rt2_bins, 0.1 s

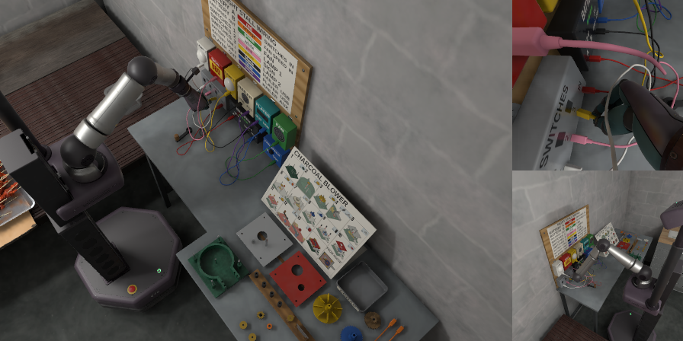R 656 122 47, 64 20 -75, -11 -93 -34, 0, tips 8 43 123, 17 49 125, 6 45 64, -10 43 57, -22 41 52. Base. Camera 27 -1000 1634, 32 39 -87, 79 -61 1

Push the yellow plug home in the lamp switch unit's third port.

0 125 126 126 128 128 128 254 128 128 128 128 128 128 128 128 128 128 128 128 128 128 128 128 128 128
